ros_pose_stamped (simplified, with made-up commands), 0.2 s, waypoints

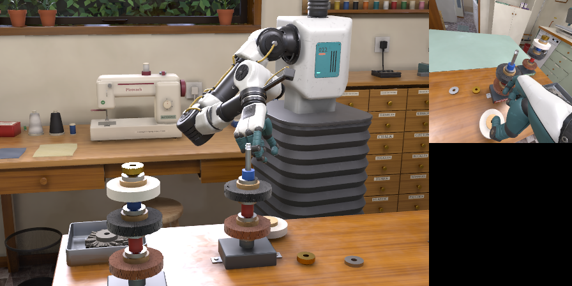R 476 -373 186, 29 29 -91, 71 -70 0, 33, tips 16 13 109, 15 80 110, 6 43 74, -10 40 66, -21 39 60. Base. Camera 1610 -899 551, -92 31 -25, 32 95 0
pose: {position: {x: 0.4757, y: -0.3734, z: 0.1860}, orientation: {x: -0.903, y: -0.376, z: -0.194, w: 0.079}}
gripper: {position: 0.0332}
thumb: {thumb_x: 0.0156, thumb_y: 0.0135, thumb_z: 0.1094}
index: {index_x: 0.0152, index_y: 0.0801, index_z: 0.1105}
middle: {middle_x: 0.0062, middle_y: 0.0433, middle_z: 0.0742}
ring: {ring_x: -0.0097, ring_y: 0.0400, ring_z: 0.0659}
little: {little_x: -0.0211, little_y: 0.0387, little_z: 0.0599}
base: {forward: 0.0000, left: 0.0000, turn_left: 0.000}

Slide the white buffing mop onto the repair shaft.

pose: {position: {x: 0.4757, y: -0.3729, z: 0.0918}, orientation: {x: -0.920, y: -0.332, z: -0.195, w: 0.069}}
gripper: {position: 0.0336}
thumb: {thumb_x: 0.0157, thumb_y: 0.0133, thumb_z: 0.1092}
index: {index_x: 0.0157, index_y: 0.0808, index_z: 0.1098}
middle: {middle_x: 0.0062, middle_y: 0.0432, middle_z: 0.0735}
ring: {ring_x: -0.0098, ring_y: 0.0412, ring_z: 0.0641}
little: {little_x: -0.0208, little_y: 0.0387, little_z: 0.0600}
base: {forward: -0.0006, left: 0.0007, turn_left: 0.000}
